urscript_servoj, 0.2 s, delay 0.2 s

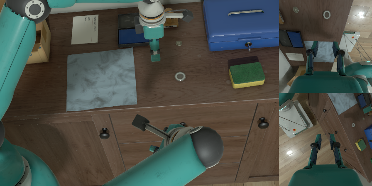R joints -30 56 57 18 80 53, 479 155 218, -33 46 -82, 47 84 28, 26. L joints 27 28 78 -20 66 -18, 479 480 148, -1 0 -100, 4 -100 0, 45. Torso joints 520. Camera 494 -264 1080, -6 54 -84, 100 -3 -9
servoj([-0.5271, 0.9783, 1.0021, 0.3089, 1.3938, 0.9311]) # right
rq_move(186) # right
servoj([0.4774, 0.4917, 1.3690, -0.3449, 1.1460, -0.3122]) # left
rq_move(136) # left
set_torso([0.520])

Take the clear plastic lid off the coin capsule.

servoj([-0.4297, 1.2088, 0.8906, 0.6705, 1.2835, 0.9451]) # right
servoj([0.4589, 0.7299, 1.1356, -0.3506, 1.1378, -0.2689]) # left
